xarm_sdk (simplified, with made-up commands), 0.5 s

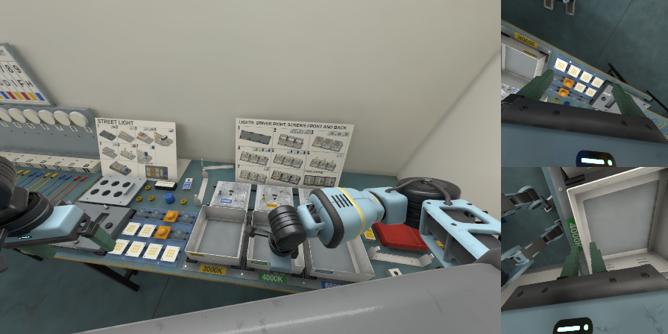R 284 -114 86, -1 1 -100, 96 -26 -1, 20. L 311 332 267, 1 0 -100, 1 100 0, 110. Base. Head -8 42. Camera 112 -12 638, 74 -10 -67, -14 -99 0
right.set_servo_cartesian([283.9, -114.4, 86.0, -179.6, -0.3, 74.8])
right.set_gripper_position(158)
left.set_servo_cartesian([311.2, 331.9, 266.7, -179.8, 0.3, 179.6])
left.set_gripper_position(850)
base.move(0.0, 0.0, 0.0)
head.move(-8.0, 41.9)

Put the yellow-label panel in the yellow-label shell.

right.set_servo_cartesian([334.1, -127.8, 128.6, -179.7, -0.5, 59.1])
right.set_gripper_position(312)
left.set_servo_cartesian([311.4, 332.2, 266.7, -179.8, 0.3, 179.6])
base.move(-0.1, 0.2, 0.0)
head.move(-8.1, 41.8)
